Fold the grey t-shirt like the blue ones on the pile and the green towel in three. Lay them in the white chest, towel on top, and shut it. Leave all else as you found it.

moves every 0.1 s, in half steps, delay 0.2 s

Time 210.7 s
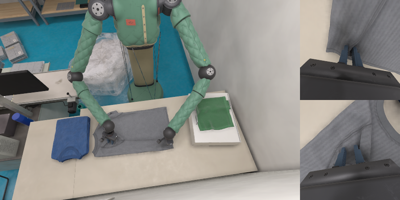C562 R408820318487593465406500534024e341748439 L525820322500600500473500596014e594717419

L501496502500500500495
hold
hold
hold
hold
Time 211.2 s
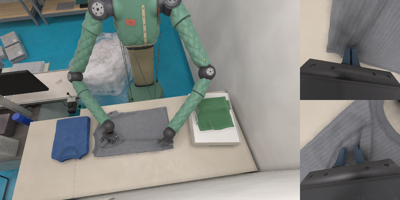C562 R408820318487593465406500534024e341748439 L525820322500600500473500596003e594717419

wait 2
R503496509 L503490503496502499500
R505496516 L505484504492502498500
R509496524 L507478504488504498500
R512496529 L506472506484506497500
R513496531 L507470504485504495500
R513496531 L507470504485504495500
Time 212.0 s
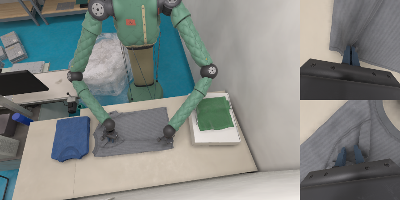C562 R409820322487593465406500534024e340748441 L526817322501600493476507597003e597716420

R513498531 L506476506484506497500
R512498531e502502501 L508482507484506497500
R512498531 L506490508482506497500
R510498530 L507496511480506496500e510500507
R512498531501500498500 L507504512480504498500
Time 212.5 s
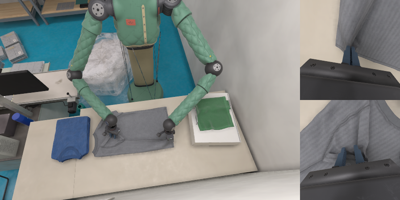C562 R412820330487593465406500534024e338749445 L528811323504598478481522596003e605713424

R512498531 L507506512480504498500
R513498531 L508510515480506496500
R513498531 L505508512480506498500
R512498531 L507508511482504499500
R511498533 L507510511484504497500
